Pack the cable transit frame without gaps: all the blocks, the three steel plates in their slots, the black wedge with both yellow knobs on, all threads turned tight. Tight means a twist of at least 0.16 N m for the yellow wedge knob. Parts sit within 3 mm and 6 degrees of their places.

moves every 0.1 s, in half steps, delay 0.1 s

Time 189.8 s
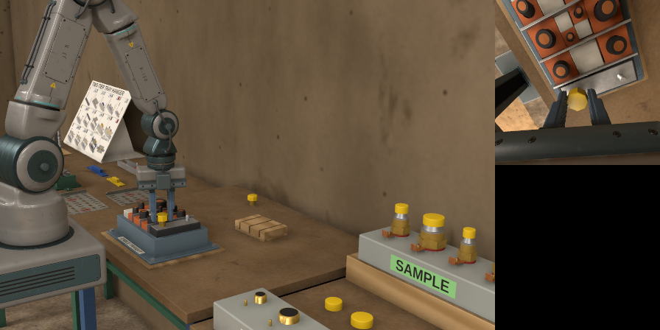C514 R449633628499600499596501527028e415497606

hold
hold
hold
hold
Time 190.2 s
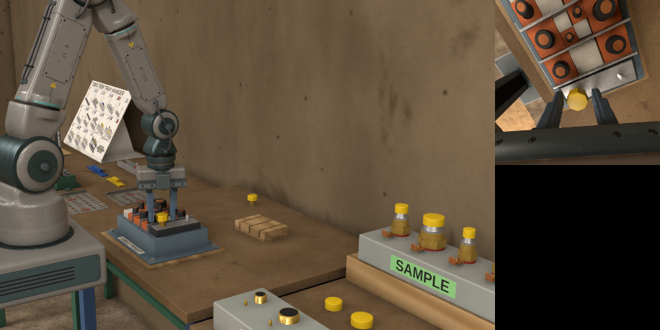C514 R449633628499600499597501525040e415497606

hold
R502474502
R506452508500498498507
R514450524500488498500
R522470542498478498500
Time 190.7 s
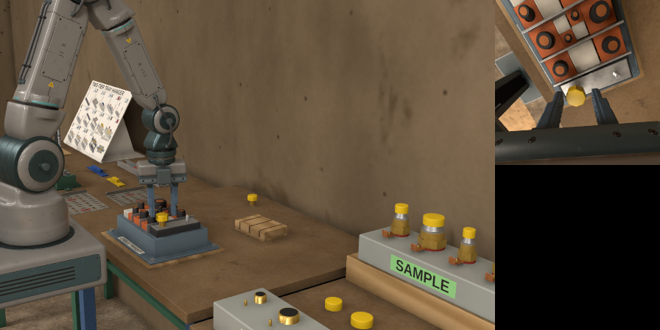C514 R450627629500600499596500526047e410494603

R535492562498468498500
R539508572498462498500
R541514574498460496500
R543516576498460496500
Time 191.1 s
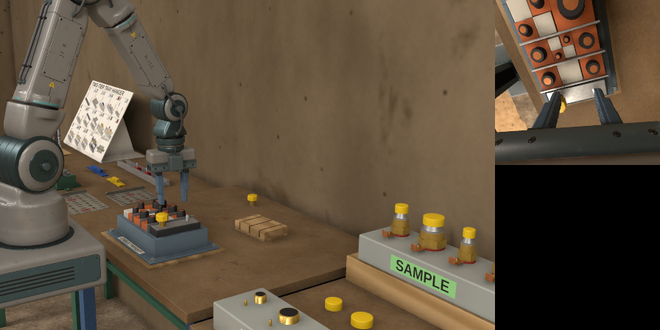C514 R456626642502600498588499548047e415498610

R543516576500462496500
R543516577500462496500
R543516575500460496500
R541514576498460496500
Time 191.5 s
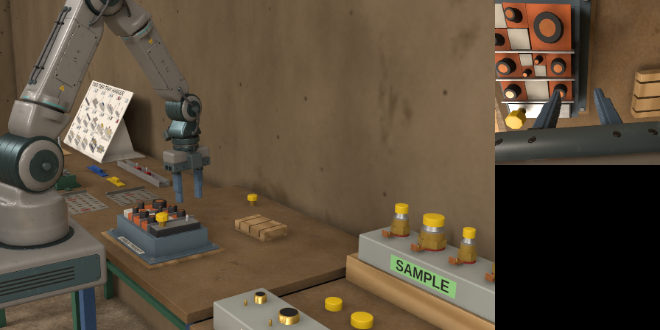C514 R465629657505600498572498570047e422504620

R541514576498462496500
R541514576500460496500
R543516577500460496500
R543516575500462496500
